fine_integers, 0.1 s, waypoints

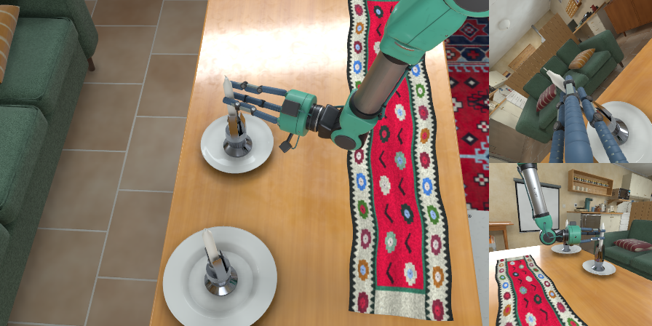R 902 -289 773, 95 -31 1, -31 -95 1, 31. Camera 708 576 1828, 12 -53 -84, -99 -9 -8
90195,-28917,77309,20401,-3203,20508,3082

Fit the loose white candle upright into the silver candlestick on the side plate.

90204,-28918,76672,20517,-3311,20478,2129
